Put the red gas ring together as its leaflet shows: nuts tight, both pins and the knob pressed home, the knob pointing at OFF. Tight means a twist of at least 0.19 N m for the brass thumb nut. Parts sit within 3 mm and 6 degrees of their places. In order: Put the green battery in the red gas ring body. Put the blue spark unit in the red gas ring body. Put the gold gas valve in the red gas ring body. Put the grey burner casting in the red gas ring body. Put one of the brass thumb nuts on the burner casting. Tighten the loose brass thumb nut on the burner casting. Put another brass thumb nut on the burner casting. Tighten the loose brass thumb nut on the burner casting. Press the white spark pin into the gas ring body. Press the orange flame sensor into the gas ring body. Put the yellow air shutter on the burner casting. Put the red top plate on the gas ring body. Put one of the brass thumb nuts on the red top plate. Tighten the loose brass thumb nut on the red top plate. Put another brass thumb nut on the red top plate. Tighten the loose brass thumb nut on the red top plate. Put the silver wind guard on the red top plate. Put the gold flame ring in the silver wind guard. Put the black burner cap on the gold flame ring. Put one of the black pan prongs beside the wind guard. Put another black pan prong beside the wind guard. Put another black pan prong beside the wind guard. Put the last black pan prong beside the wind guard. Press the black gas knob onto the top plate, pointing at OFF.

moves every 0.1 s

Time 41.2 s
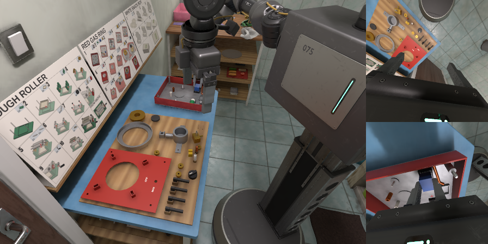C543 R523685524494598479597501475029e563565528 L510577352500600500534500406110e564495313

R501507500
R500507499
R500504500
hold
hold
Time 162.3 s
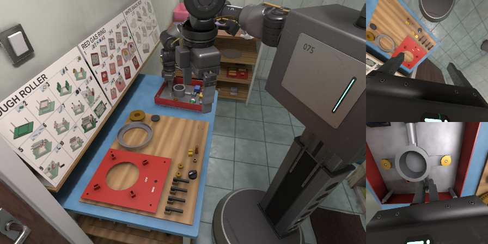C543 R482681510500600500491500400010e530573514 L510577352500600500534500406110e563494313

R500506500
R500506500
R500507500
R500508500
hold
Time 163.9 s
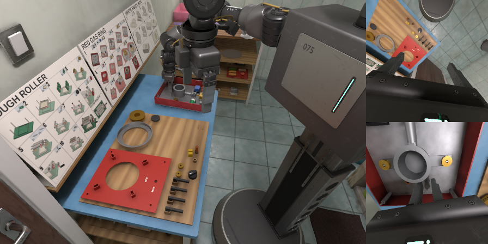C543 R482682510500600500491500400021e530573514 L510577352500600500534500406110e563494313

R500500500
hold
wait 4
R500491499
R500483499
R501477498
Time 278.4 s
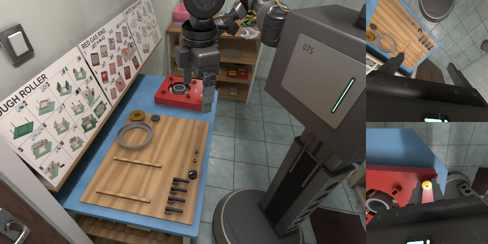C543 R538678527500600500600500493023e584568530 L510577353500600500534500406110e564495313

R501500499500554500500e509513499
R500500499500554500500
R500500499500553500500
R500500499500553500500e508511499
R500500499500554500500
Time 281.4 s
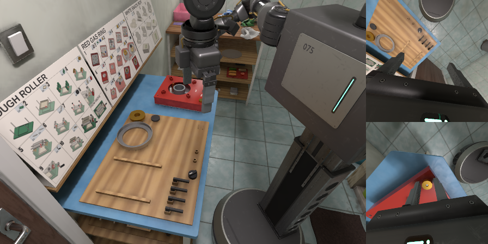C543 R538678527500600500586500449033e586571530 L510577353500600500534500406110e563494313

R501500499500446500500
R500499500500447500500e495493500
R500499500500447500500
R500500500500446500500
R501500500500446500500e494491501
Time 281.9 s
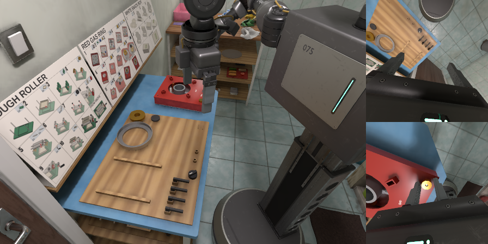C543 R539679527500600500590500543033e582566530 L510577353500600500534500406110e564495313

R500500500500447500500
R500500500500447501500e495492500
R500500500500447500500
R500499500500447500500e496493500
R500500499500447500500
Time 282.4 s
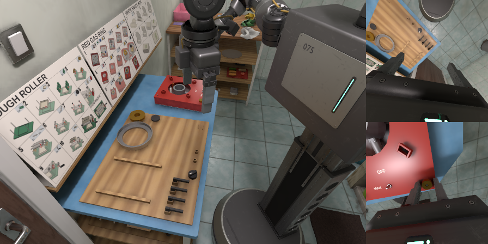C543 R538679527500600500515500599033e578562530 L510577352500600500534500406110e563494313

R500500499500447500500
R500500500500447500500e493494499
R500499500500447500500
R500499500500447500500e497496500
R500499500500446500500
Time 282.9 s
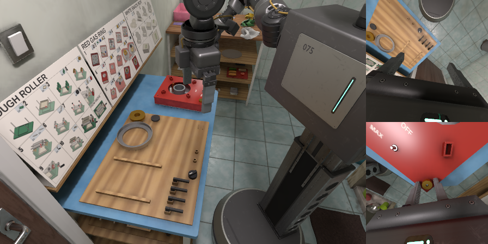C543 R538678527500600500426500567033e575559529 L510576352500600500534500406110e563494313

R500500500499451500467
R501501499500469500500
R500500500500489500500
hold
hold
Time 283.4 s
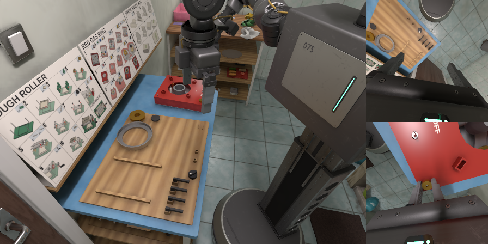C543 R538679527500600500406500535023e573557529 L510577352500600500534500406110e563494313

hold
hold
R501499500500522500500e507504501
R501499500500544500500
R501499500500553500500
R501499500500553500500e506505500
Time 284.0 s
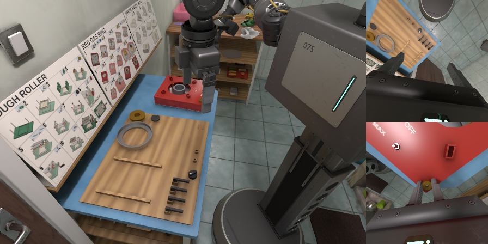C543 R538679527500600500435500576023e575559529 L509577353500600500534500406110e563494313

R501499500500553500500
R501499500500553500500e509506501
R500499499500553500500
R500499499500553500500e508506501
R501499499500553500500
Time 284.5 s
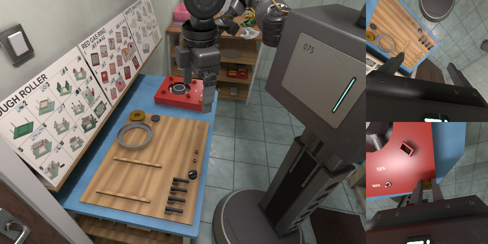C543 R538679527500600500528500596022e579562530 L510577353500600500534500406110e563494313

R501499499500553499500e507509500
R501499500500553499500
R501499499500552500500
R501499500500553500500e507509500
R501499499500553500500
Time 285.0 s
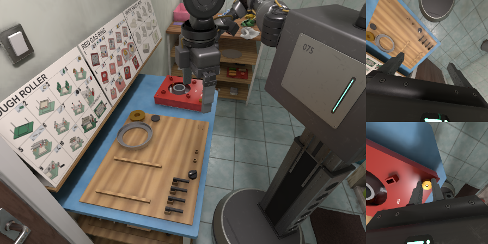C543 R538679527500600500595500531022e583566530 L509577353500600500534500406110e563494313

R500499499500554500500e507509500
R500499499500553500500e509511499
R500499499500553500500
R501499499500553500500
R501499500500553500500e509511499
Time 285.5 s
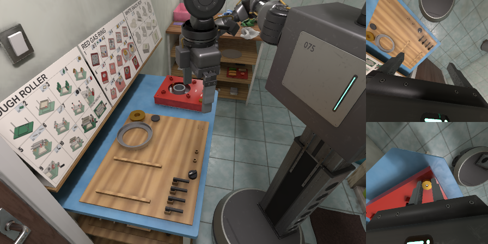C543 R538679527500600500579500439022e586571530 L510577353500600500534500406110e563494313

R501499500500554500500
R501499499500553500500
R501499499500553500500e505512498
R500499499500553500500
R500499499500552500500
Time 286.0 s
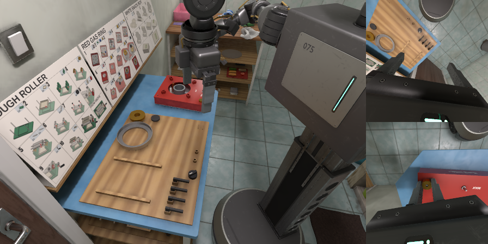C543 R538679527500600500493500400022e590577529 L510577353500600500534500406110e563494313

R501499499500553500500e506512498
R501499499500554500500
R501499499500554500500e507514497
R501499499500550500500
R501499499500531500500
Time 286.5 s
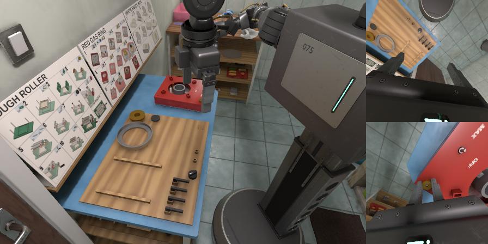C543 R538679527500600500414500449022e593584528 L509577353500600500534500406110e563494313

hold
hold
R500498499500500500500
hold
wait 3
R501498499500499500515
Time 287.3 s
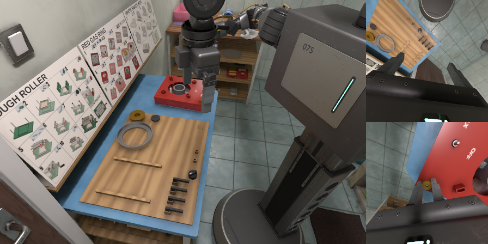C543 R538679527500600500409500459022e593584527 L509577353500600500534500406110e563494313

R501498500500495500511
R500499500500478500500
R500500500500459500500e497492502
R500500499500449500500
R500500500500447500500e496490502
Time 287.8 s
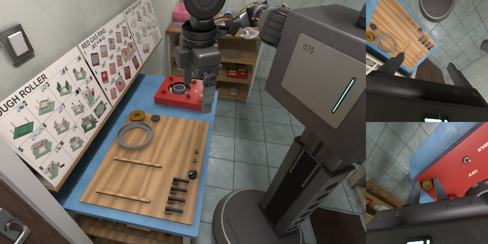C543 R538679527500600500441500420033e592581528 L510577352500600500534500406110e563494313

R500500500500447500500
R500499500500447500500
R500499499500446500500e494489502
R500500500500447500500
R500500500500448500500
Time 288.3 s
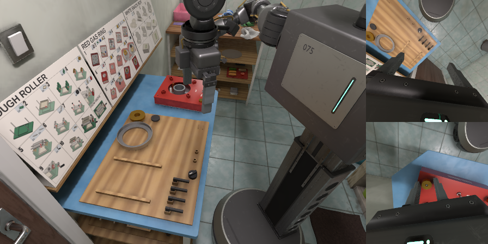C543 R538679527500600500534500406033e588575529 L510577352500600500534500406110e563495313

R501500500500447500500e495490501
R500500500500447500500
R500499500500447500500
R500499500500446500500e493490501
R500500499500447500500
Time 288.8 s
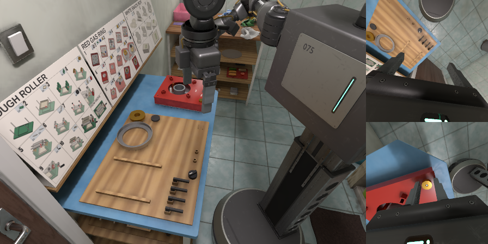C543 R538679527500600500597500476033e584569530 L510577352500600500534500406110e563495313

R500500499500446500500e495493500 Le501500501
R501499500500447500500
R501500500500447500500
R500500500500447500500e494492500 Le500499500
R499500500500447501500
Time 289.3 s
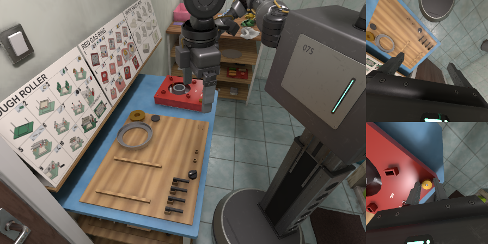C543 R538679527500600500573500568033e581564530 L510577353500600500534500406110e564494313

R500500500500448500500
R501499500500447500500e495493500
R500499500500447500500
R500500500500447500500e496494500
R500500499500447500500
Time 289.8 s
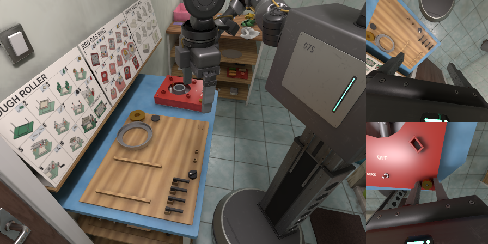C543 R538679527500600500485500599033e577561530 L510577352500600500534500406110e563494313

R500499500500447500500
R500500500500447500500e494495499
R500500499499446500500
R500500499499450500467
R500499500500469500500
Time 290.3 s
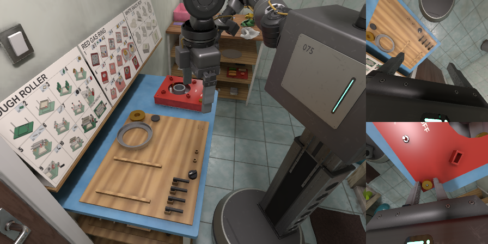C543 R538679527500600500410500545033e573557529 L510577353500600500534500406110e564494313

hold
hold
hold
hold
hold
R501500500500523500500e506504501
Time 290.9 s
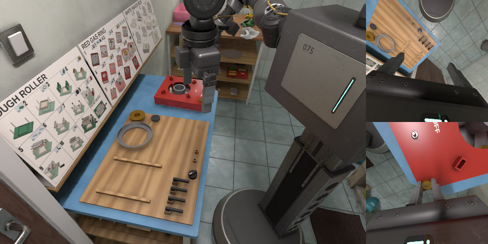C543 R538679527500600500408500538022e573557529 L510577353500600500534500406110e564494313

R501500500500545500500
R501500500500554500500
R501500500500555500500e508506501
R501500500500555500500
R501499499500555500500e509506501
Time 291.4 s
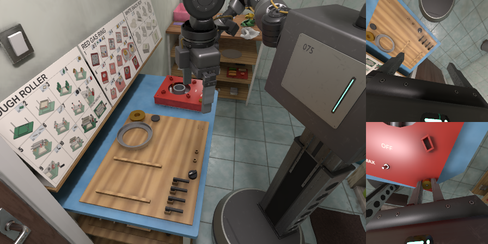C543 R538679527500600500482500598022e577560530 L510577352500600500534500406110e564494313

R501499499500555500500
R501499499500555500500e507508500
R501499499500555500500
R501499499500555500500e507510500
R501499499500554500500
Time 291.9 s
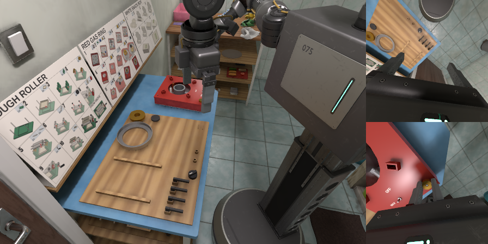C543 R538679527500600500574500567022e581564530 L509577353500600500534500406110e564494313

R501499499500554500500e506509500
R501499499500554500500
R501499499500555500500e507509500
R501499499500556500500e508511500
R501499499500555500500 Le499500499
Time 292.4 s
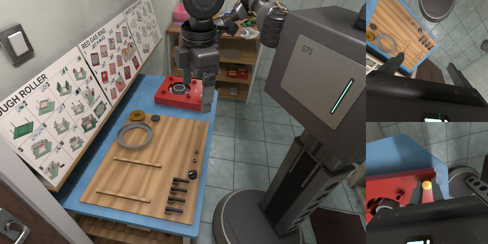C543 R538679527500600500596500473022e585568530 L509577353500600500534500406110e564495313

R500499499500556500500e508512499
R500499499500555500500
R500499499500555500500e508512499
R500499499500556500500
R500499499500555500500e508514498
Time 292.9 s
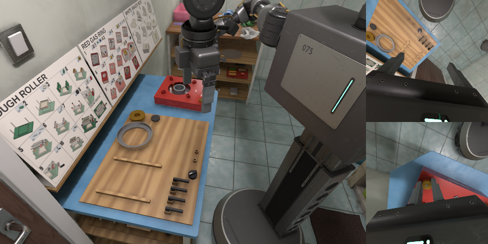C543 R538679527500600500529500404022e588574529 L509577353500600500534500406110e564495313

R500499499500552500500
R500499499500534500500
R501499500500514500500
hold
hold
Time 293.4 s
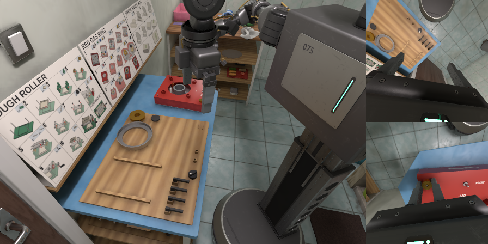C543 R538679527500600500490500401024e590577529 L510577352500600500534500406110e563494313

R500499500500500500515
R500499500500500500509
hold
hold
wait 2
R500492499
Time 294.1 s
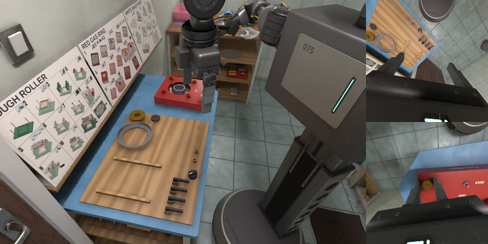C543 R538679527500600500490500401033e590577529 L510577352500600500534500406110e563494313

R499483498
R497479494
R493479489500499500497
R487481482500498500500e489488502
R482485476500497500500e479489502
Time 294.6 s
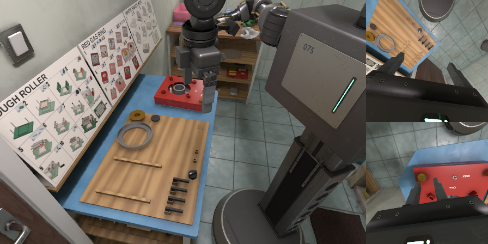C543 R535669523500600500491500400030e589572529 L510577352500600500534500406110e563494313

R477490469500496500500
R474494463500495500495
R471497459499494500500
R469498456499493500500
R468499454500493500500
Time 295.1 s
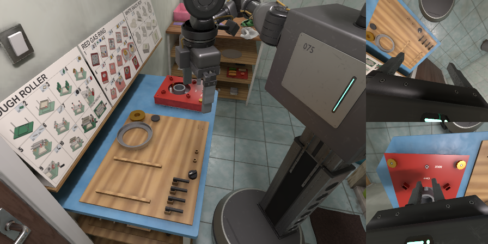C543 R521665503500600500501500400025e569570529 L510577353500600500534500406110e563494313

R469500455500493500500
R468500455500492500500
R468499455500491500497
R468499455499491500500
R468500455499492500500
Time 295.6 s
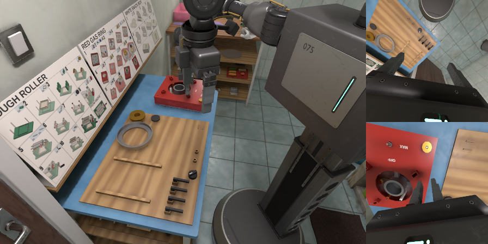C543 R504665479500600500515500401022e539568520 L510577352500600500534500406110e563494313

R468500455500491500500
R468499455500491500500e450495466
R468499455500491500500
R468499456500492500500
R469500456500492500500
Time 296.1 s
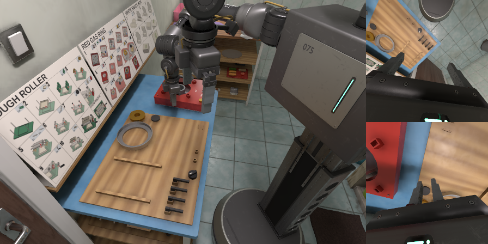C543 R487666455501600500531500405022e514567501 L509577352500600500534500406110e563494313

R468499455500491501500
R469500456500492500500
R469500456499492500500e471497456
R468500455499493500500
R468499456500493501500
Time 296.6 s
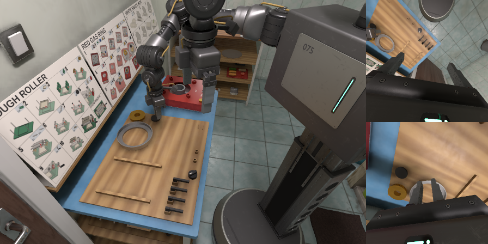C543 R470666431501600500545500411022e497566477 L510577353500600500534500406110e563494313

R470501458500494501500
R473504461500495501500
R477508467500496500500
R480512473500497500500
R486516480500498501500
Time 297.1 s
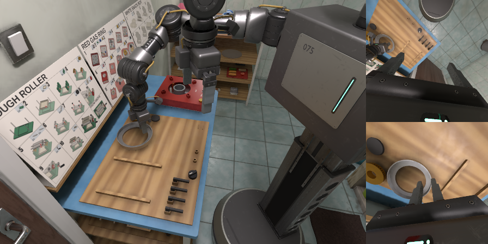C543 R457669412501600500552500415022e489570454 L510577352500600500534500406110e563494313

R490519486500498501500
R495524493
R498526498
R500521500e501511494
R500513500
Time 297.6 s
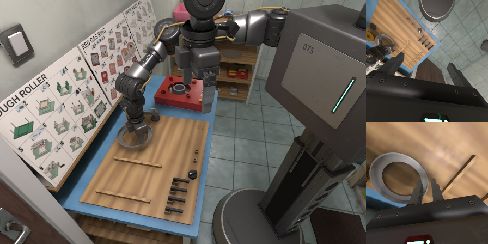C543 R454681408500600500554500416022e489578446 L510577352500600500534500406110e563494313

R500506500
hold
hold
hold
hold
R500506499
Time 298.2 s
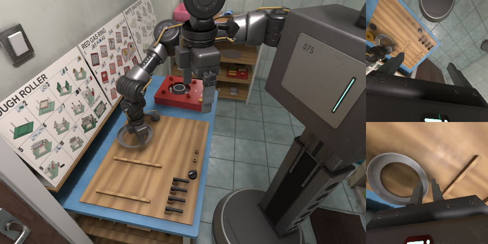C543 R454682408500600500554500416022e489579445 L510577352500600500534500406110e563494313

R501512499
R501516499
R500515500
R500512500
R500508500
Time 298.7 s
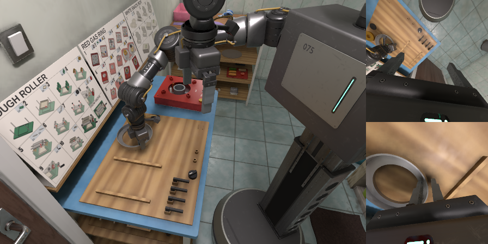C543 R454689408500600500554500416022e489584443 L510577352500600500534500406110e563494313

hold
hold
hold
R501500500500500500478
hold
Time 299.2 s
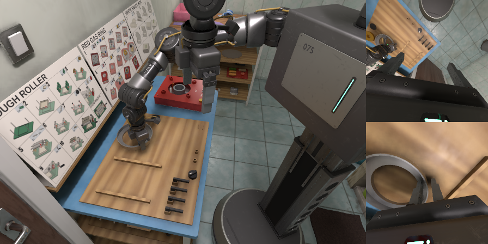C543 R454690408500600500554500416019e490585443 L510577352500600500534500406110e563494313

hold
hold
hold
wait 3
R500493500
R500486500
